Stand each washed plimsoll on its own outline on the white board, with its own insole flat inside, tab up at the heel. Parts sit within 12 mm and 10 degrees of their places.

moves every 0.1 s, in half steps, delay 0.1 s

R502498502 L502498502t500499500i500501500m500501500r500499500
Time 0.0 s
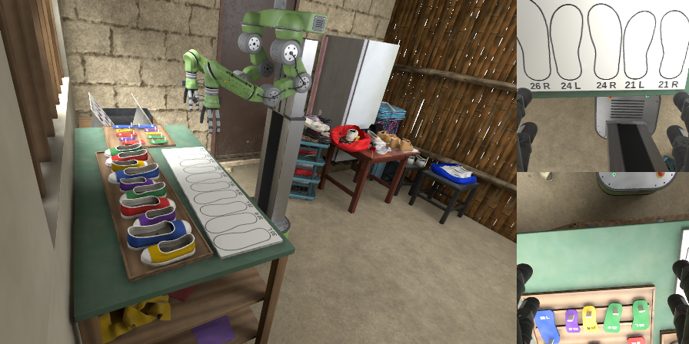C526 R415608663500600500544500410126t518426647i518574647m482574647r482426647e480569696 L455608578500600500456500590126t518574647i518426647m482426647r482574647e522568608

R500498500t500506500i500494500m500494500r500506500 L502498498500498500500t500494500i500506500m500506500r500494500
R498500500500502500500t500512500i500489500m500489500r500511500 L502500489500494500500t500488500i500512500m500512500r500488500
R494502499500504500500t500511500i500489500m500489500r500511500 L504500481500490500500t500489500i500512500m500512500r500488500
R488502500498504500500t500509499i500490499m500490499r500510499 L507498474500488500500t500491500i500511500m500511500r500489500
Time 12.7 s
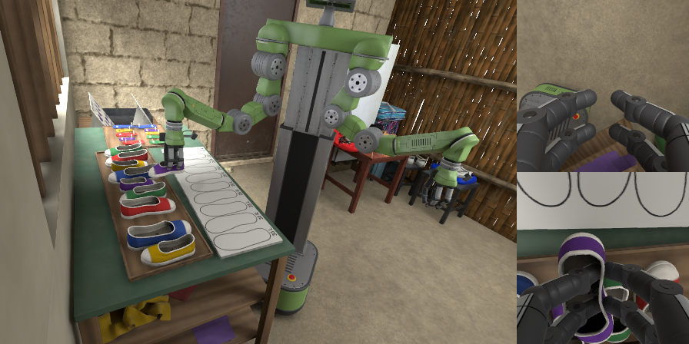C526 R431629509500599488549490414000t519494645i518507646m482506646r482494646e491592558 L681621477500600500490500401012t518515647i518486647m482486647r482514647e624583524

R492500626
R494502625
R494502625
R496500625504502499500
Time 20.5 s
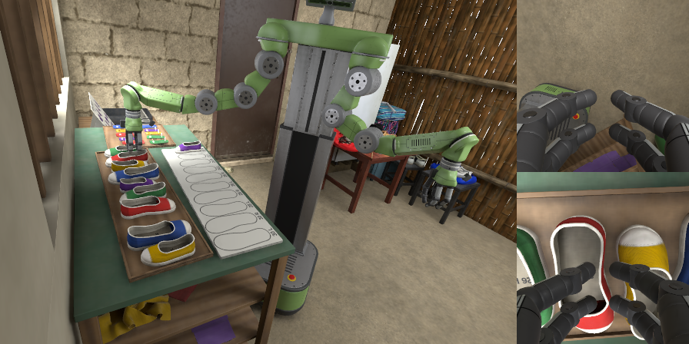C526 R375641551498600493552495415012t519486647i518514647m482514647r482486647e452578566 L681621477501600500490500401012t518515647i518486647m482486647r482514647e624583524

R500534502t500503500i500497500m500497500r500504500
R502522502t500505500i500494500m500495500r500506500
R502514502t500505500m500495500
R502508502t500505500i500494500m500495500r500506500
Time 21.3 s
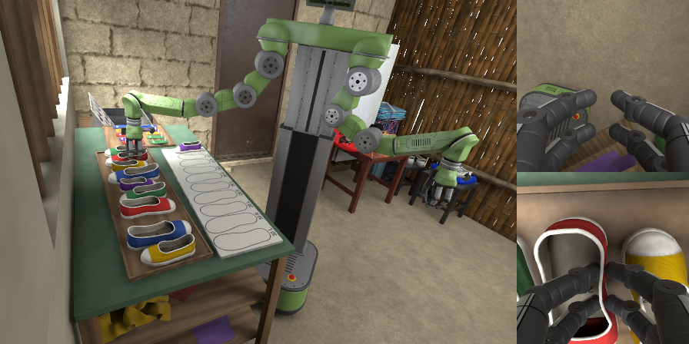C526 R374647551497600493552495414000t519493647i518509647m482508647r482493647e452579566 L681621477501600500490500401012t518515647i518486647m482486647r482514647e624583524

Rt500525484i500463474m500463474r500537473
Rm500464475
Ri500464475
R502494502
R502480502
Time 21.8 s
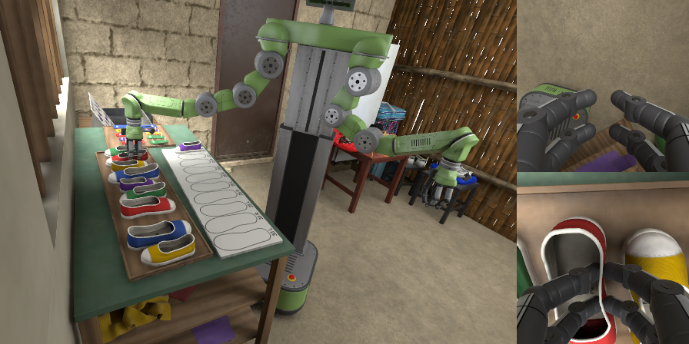C526 R375647551498600493552495415000t519494645i518507646m482507646r482494646e452579566 L681621477501600500490500401012t518515647i518486647m482486647r482514647e624583524

R500460500
R500434500
R502418500500500500500
R508428490
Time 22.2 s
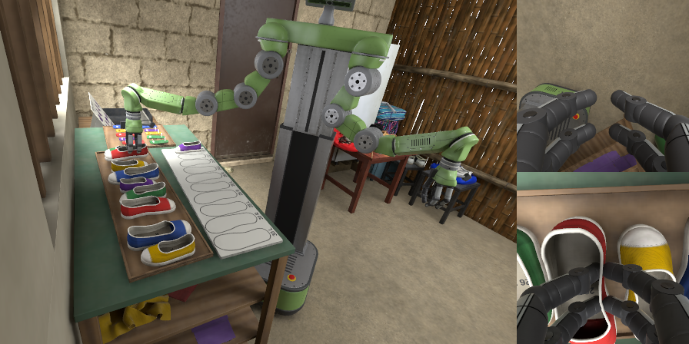C526 R374635551497600493552495414000t519494645i518507646m482507646r482494646e452577566 L681621477501600500490500401012t518515647i518486647m482486647r482514647e624583524

R515448475
R527472450500502500500
R539490425
R556498408
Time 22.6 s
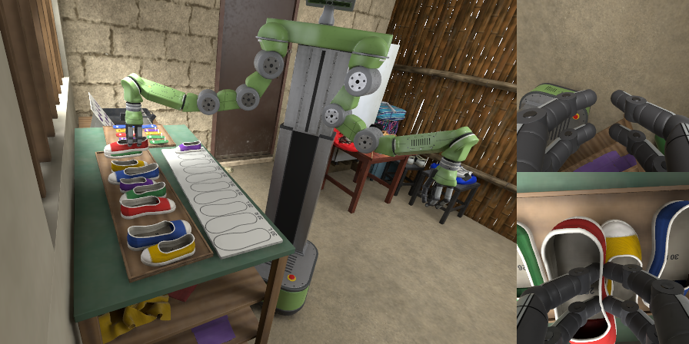C526 R380629540498600493551495414000t519494645i518507646m482506646r482494646e456577561 L681621477501600500490500401012t518515647i518486647m482486647r482514647e624583524

R566498400500502500500
R576498398
R582496405500502500500
R587498412
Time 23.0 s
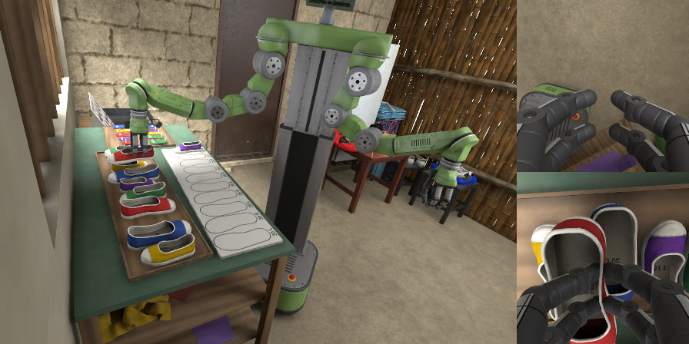C526 R393629521497600493550496413000t519494645i518507646m482506646r482494646e463581555 L681621477501600500490500401012t518515647i518486647m482486647r482514647e624583524

R594498417
R602498425500502498500
R606498435
R612500446
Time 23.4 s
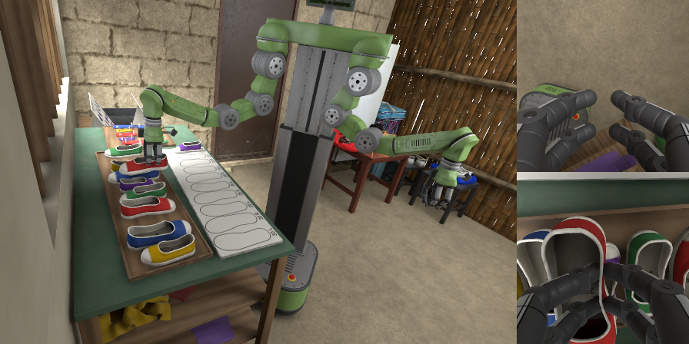C526 R414628504497600494549496413000t519494645i518507646m482506646r482494646e476586550 L681621477501600500490500401012t518515647i518486647m482486647r482514647e624583524

R618498457500502500500
R622498468
R624500478
R624500488500502498500
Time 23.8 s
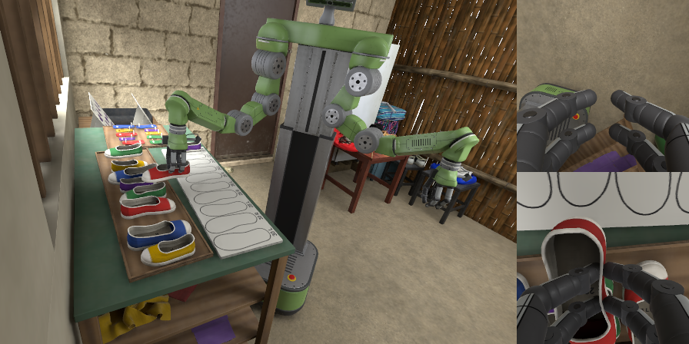C526 R443628494496600494548496412000t519494645i518507646m482506646r482494646e494592552 L681621477501600500490500401012t518515647i518486647m482486647r482514647e624583524

R624500497
R620502499
R616502500500502498500
R604502502
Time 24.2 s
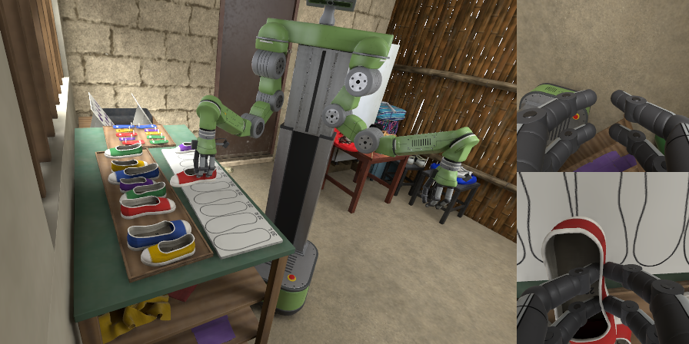C526 R466628493496600493547496412000t519494645i518507646m482506646r482494646e504595558 L681621477501600500490500401012t518515647i518486647m482486647r482514647e624583524

R591502507
R569502521
R547500532i500465476
R523500526
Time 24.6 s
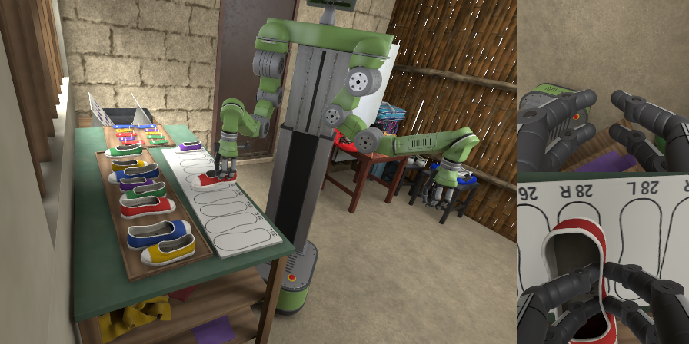C526 R484629497496600493546496411000t519494645i518507646m482506646r482494646e512597567 L681621477500600500490500401012t518515647i518486647m482486647r482514647e624583524

hold
hold
hold
hold
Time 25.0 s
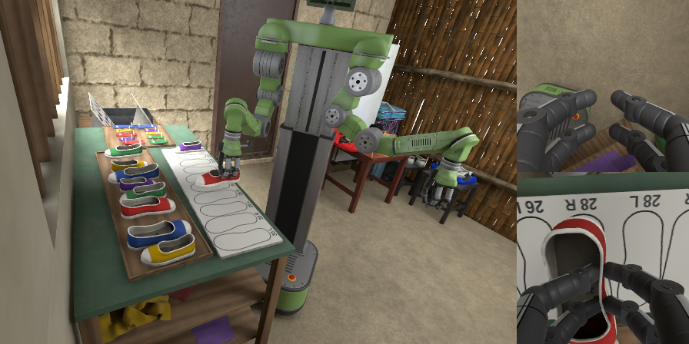C526 R485629498497600493546496411000t519494645i518507646m482506646r482494646e512597568 L681621477500600500490500401012t518515647i518486647m482486647r482514647e624583524

hold
hold
R498500502
R498500502
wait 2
R500514502
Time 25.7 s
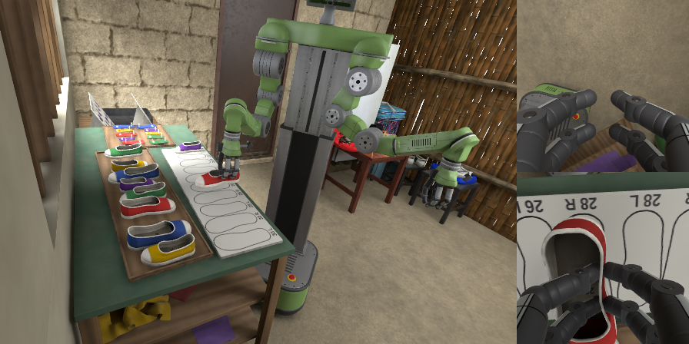C526 R485629498497600493546496411000t519494645i518507646m482506646r482494646e512597568 L681621477500600500490500401012t518515647i518486647m482486647r482514647e624583524

R500530502e503510506
R500544500e504512509
R500552500500502500500
R500550502
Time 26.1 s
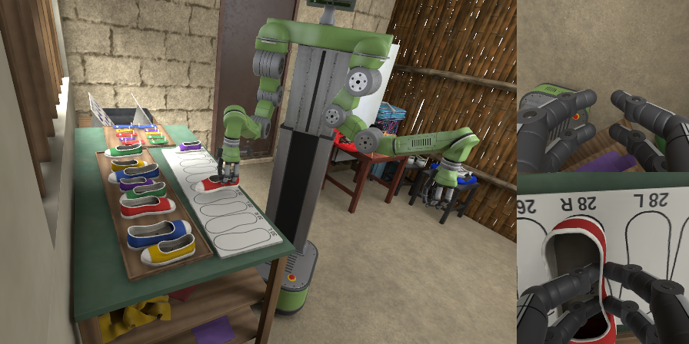C526 R485638498497600494545496411000t519494645i518507646m482506646r482494646e513600570 L681621477500600500490500401012t518515647i518486647m482486647r482514647e624583524

R498542502500500500500
R498532502
R500522502t500518490i500472484m500472483r500529482
R500510502t500506497i500490496m500490495r500511495
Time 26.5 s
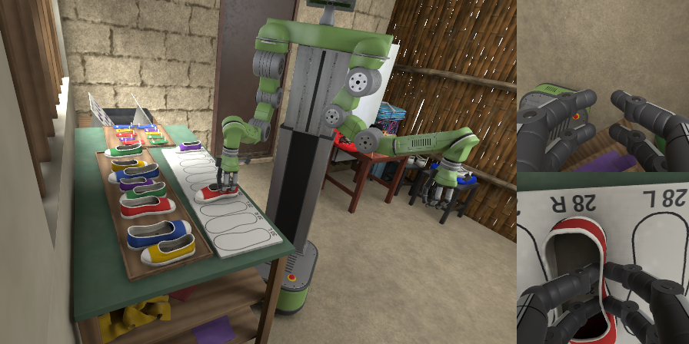C526 R485645498497600494545496411000t519494645i518507646m482507646r482494646e513603571 L681621477500600500490500401012t518515647i518486647m482486647r482514647e624583524

R498504502t500499500i500501500m500501500r500499500
Rt500499500m500501500r500499500
Rt500499500i500501500m500501500r500499500
Rt500498500i500502500m500501500r500499500
Rt500496499i500504499m500503499r500497499
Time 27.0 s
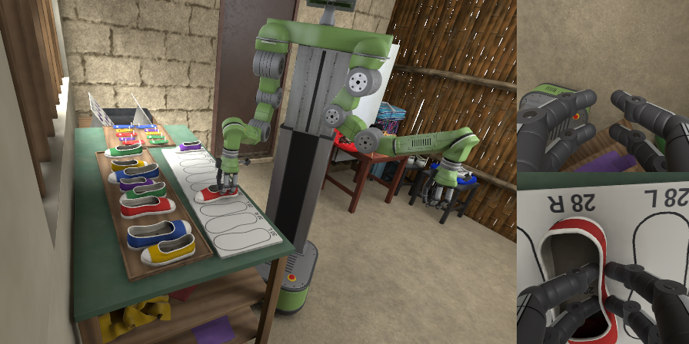C526 R485646498497600494545496411002t519491646i518509646m482509646r482491647e513603571 L681621477500600500490500401012t518515647i518486647m482486647r482514647e624583524

Rm500504499r500496499
R500500502t500499500i500502500m500503500r500497500
R500494502t500499501i500501501m500502501r500497501
R500472502t500499501i500501501m500502501
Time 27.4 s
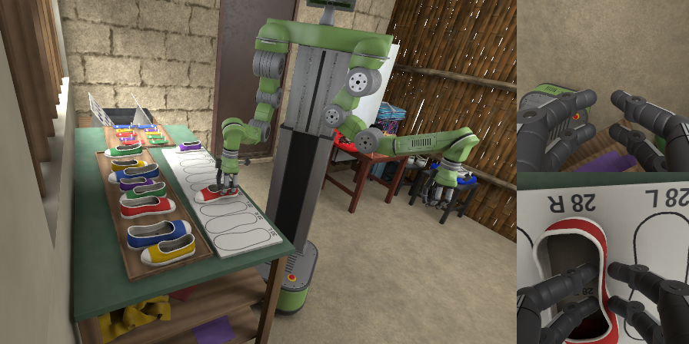C526 R485646498497600494545496411008t519488645i518513645m482512645r482488646e513603571 L681621477500600500490500401012t518515647i518486647m482486647r482514647e624583524

R498446500502498500500t500498501
R490434492504492497500i500501500r500499500
R481438483506482497500
R472460479506466499500
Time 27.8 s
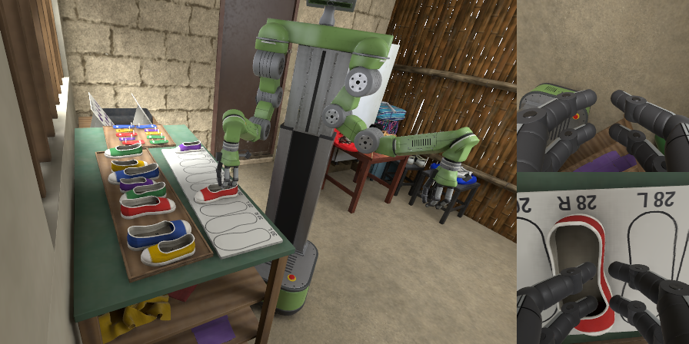C526 R485637497498600495548497412011t519487647i518513646m482514646r482486647e512599568 L681621477500600500490500401012t518515647i518486647m482486647r482514647e624583524

R463486479506450499500e481462465 Le500502500
R453498478506436499500
R448500475502426500500
R446500472500422500500
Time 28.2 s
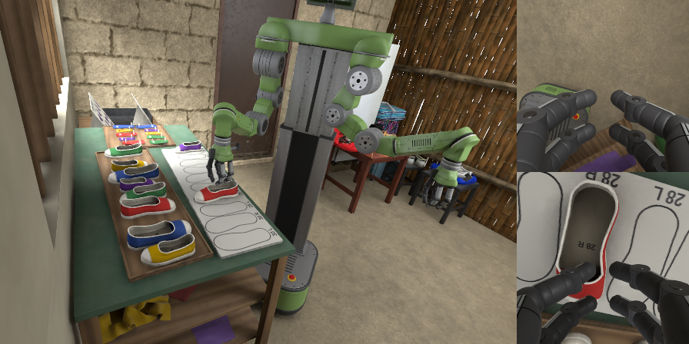C526 R476632491500600500579500439011t519486647i518514646m482514646r482486647e506590557 L681621477500600500490500401012t518515647i518486647m482486647r482514647e624583524

R445498468500422502500
R443498466500422502500
R443498466500422502500
R445498468500422502500
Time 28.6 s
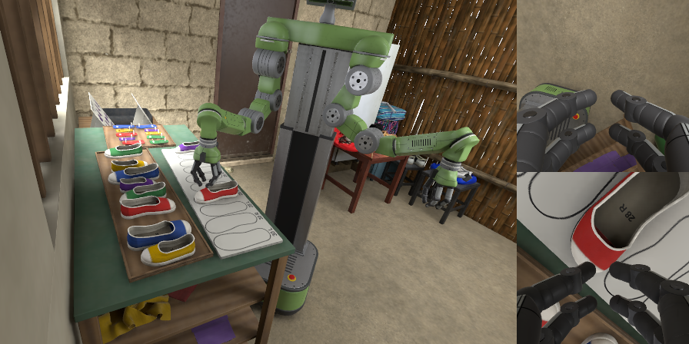C526 R464632484500600501600500493011t519486647i518514646m482514646r482486647e499585548 L681621477500600500490500401012t518515647i518486647m482486647r482514647e624583524

R445498468501422504500
R445498466499422504500
R445498466499422504500
R445498468499422504500
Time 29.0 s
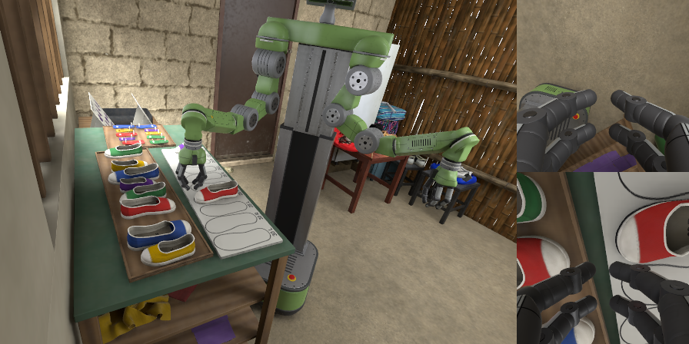C526 R452632476498600501587501549012t519486647i518514646m482514646r482486647e492580539 L681621477500600500490500401012t518515647i518486647m482486647r482514647e624583524

R445500468499422504500
R445500468499424504500
R445498468499424504500
R445498466497422505500
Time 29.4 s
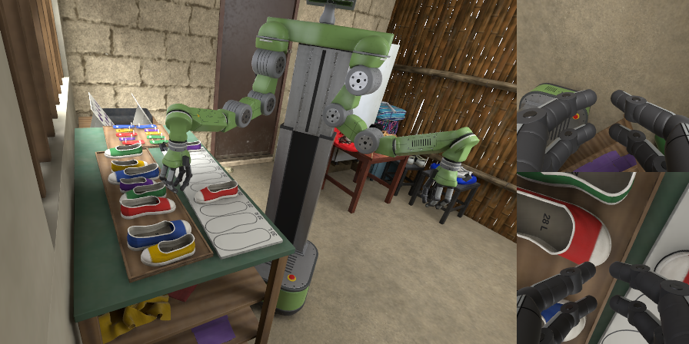C526 R441632470496600500553502585012t519486647i518514646m482514646r482486647e487576534 L681621477500600500490500401012t518515647i518486647m482486647r482514647e624583524

R443500466496422503500
R443500468496422503500
R445500468496422503500
R450500471496430503500
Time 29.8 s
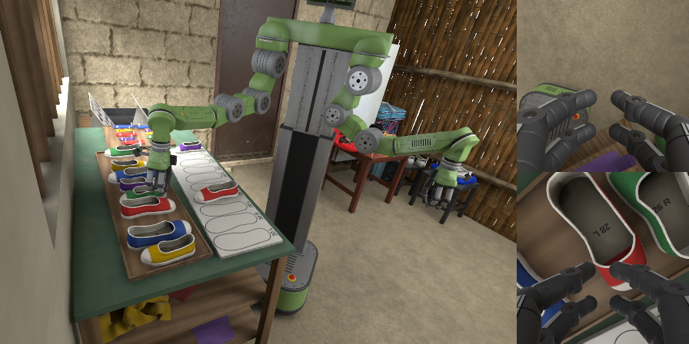C526 R429632462496600496497504600012t519486647i518514646m482514646r482486647e478569526 L681621477500600500490500401012t518515647i518486647m482486647r482514647e624583524

R456500474496440503500e465476474
R470500483496458503500e474492483
R484500491496474503500
R493498495
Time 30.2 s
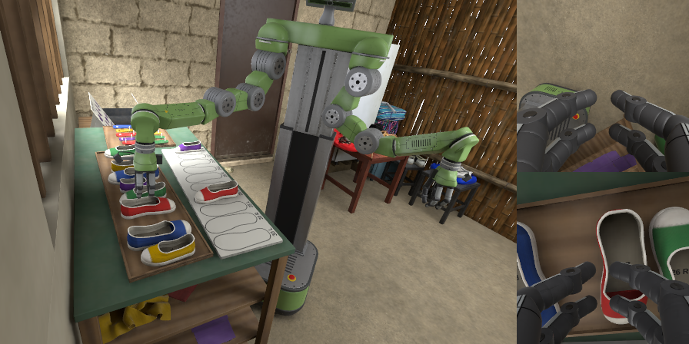C526 R419633456497600493453505588012t519486647i518514646m482514646r482486647e470564520 L681621477501600500490500400012t518515647i518486647m482486647r482514647e625584524

R498498500500496500500
hold
hold
hold
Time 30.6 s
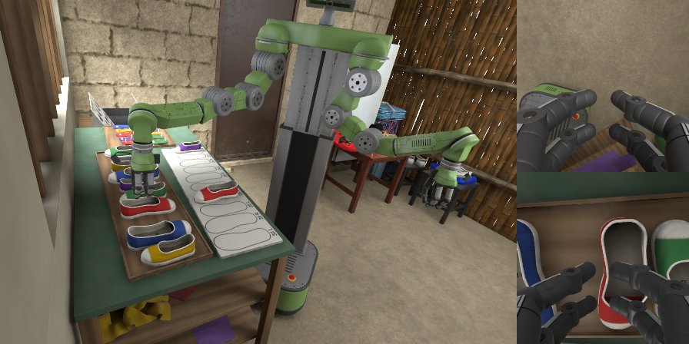C526 R419633456497600492450505586012t519486647i518514646m482514646r482486647e469563520 L681621477500600500490500400012t518515647i518486647m482486647r482514647e625584524

hold
R502498502
hold
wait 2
R501512504
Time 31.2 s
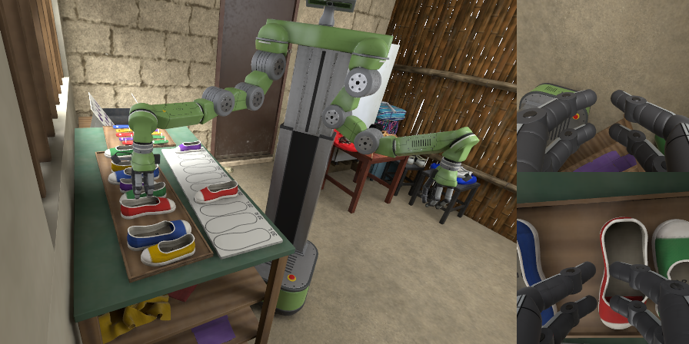C526 R419633456497600492450505586012t519486647i518514646m482514646r482486647e470563520 L681621477500600500490500401012t518515647i518486647m482486647r482514647e625584524

R501528504
R501542506
R501546504498500500500
R503544504
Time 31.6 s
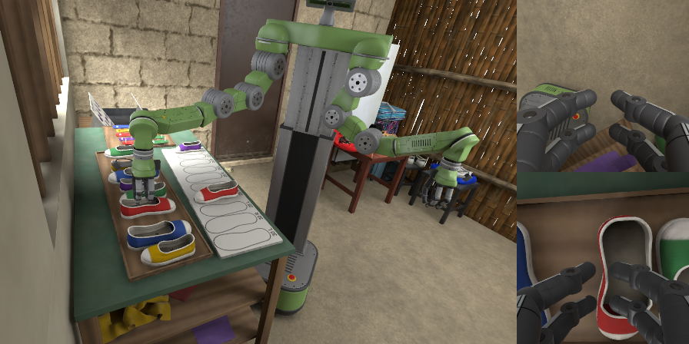C526 R419641456497600492450505586012t519486647i518514646m482514646r482486647e469566520 L681621477500600500490500401012t518515647i518486647m482486647r482514647e625584523

R500536502t500503500i500498500m500498500r500503500
R500526502t500505500i500496500m500495500r500505500
R500514502t500505500r500505500
R500506502t500505500i500496500m500495500r500506500
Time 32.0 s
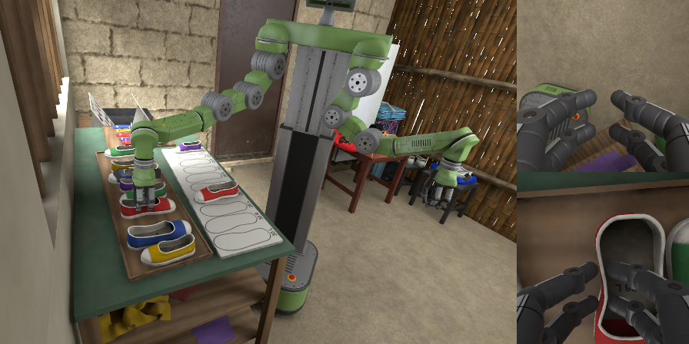C526 R419647456497600492450505586005t519490647i518511646m482511647r482490647e469568519 L681621477501600500490500401012t518515647i518486647m482486647r482514647e625584524

Rt500499500i500496500m500495500r500506500
Ri500496500m500500499
Ri500498500m500500499r500501499
Rt500512495i500487493m500485493r500516492
